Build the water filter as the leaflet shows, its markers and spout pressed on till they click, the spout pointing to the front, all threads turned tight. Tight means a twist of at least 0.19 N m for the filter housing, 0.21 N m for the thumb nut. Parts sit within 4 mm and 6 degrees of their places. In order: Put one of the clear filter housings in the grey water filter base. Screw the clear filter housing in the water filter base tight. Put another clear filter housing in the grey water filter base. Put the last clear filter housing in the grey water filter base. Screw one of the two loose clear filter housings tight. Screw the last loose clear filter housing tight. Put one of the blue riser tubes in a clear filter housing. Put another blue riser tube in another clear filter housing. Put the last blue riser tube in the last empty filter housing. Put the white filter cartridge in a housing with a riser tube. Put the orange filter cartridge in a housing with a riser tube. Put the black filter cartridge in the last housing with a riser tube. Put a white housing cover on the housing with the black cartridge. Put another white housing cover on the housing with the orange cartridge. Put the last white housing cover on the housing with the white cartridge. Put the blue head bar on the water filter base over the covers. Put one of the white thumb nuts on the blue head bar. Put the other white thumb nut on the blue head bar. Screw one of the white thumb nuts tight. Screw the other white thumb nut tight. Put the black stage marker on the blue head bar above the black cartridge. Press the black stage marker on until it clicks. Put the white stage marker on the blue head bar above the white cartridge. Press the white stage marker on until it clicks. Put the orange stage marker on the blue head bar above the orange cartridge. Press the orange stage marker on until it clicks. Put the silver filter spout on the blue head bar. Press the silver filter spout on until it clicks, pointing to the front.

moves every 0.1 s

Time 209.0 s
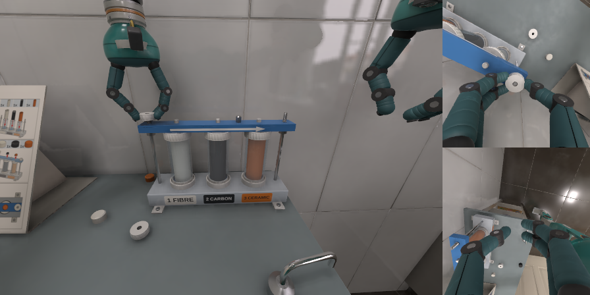C523 R558510305501600499533499406018t500482645i512517647m488517647e621453262 L461519335503600498411502455022t500520645i512480646m488481646e410467281

R457496501500479500500t500487500i500514500m500514500
R445495502500473500500t500489500
R438494502500468500500
R436493501500464501500e452498533
R436492500500461501500
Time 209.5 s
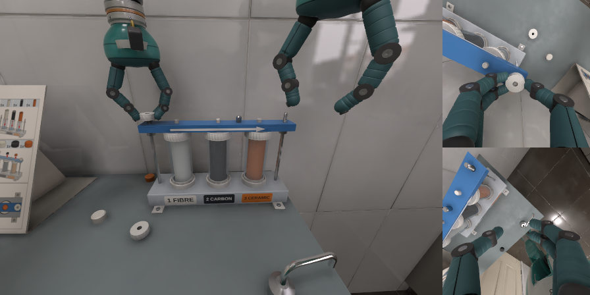C523 R528507306501600500579499439043t500469645i512530647m488530647e601453279 L462519335503600498411501455022t500520645i512480646m488481646e411467281

R436491500500459500500
R437493501500461500500
R437494501500463501500
R436495501500467501500
R436496501500470501500
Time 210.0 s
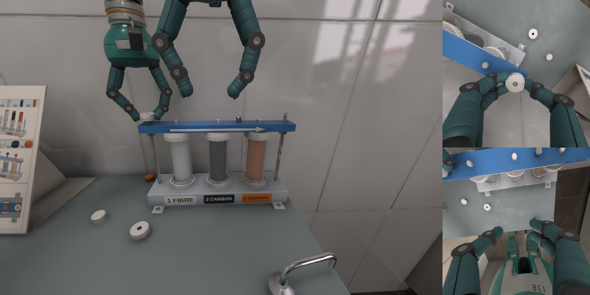C523 R493504306501600499600499503044t500469645i512530647m488530647e569453290 L461519335503600498411501455022t500520645i512480646m488481645e411467280

R437499501500474501500
R439505501501477501500
R446518501501481500500
R456532500501484500500
R470547501501489501500
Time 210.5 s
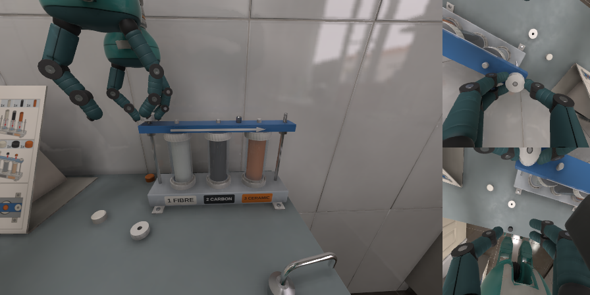C523 R464513306502600499592498540044t500469645i512530647m488530647e538458288 L462519335503600498411502455022t500520645i512480646m488481645e411467281

R482557501501493501500
R491564501
R496565501
R500562501
R501558500
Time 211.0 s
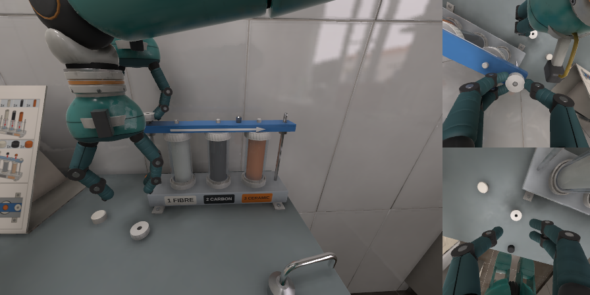C523 R461547306501600500590499544044t500469645i512530647m488530647e532476288 L462519335503600498411502455022t500520645i512480646m488481645e411467281

R501546500
R500531500
R500515500
R500504500
hold
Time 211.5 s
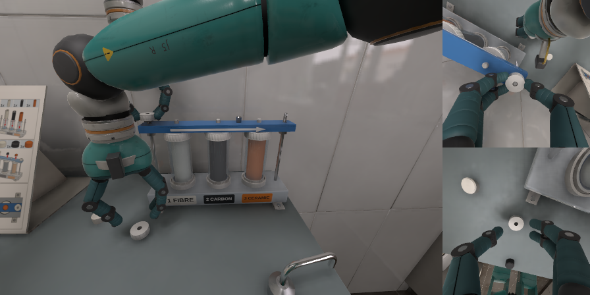C523 R461558306501600500590499544044t500469645i512530647m488530647e531484286 L462519335503600498411502455022t500520645i512480646m488481645e411467280

hold
R500509500
R500518499
R500521498
R500519499
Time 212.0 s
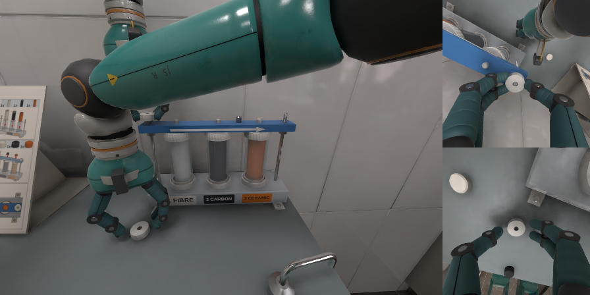C523 R461565305501600500590499544044t500469645i512530647m488530647e531487285 L462519335503600498411502455022t500520645i512480646m488481645e411467280

R500512500
hold
hold
Rt500504500i500495500m500496500
Rt500512500i500487500m500488500
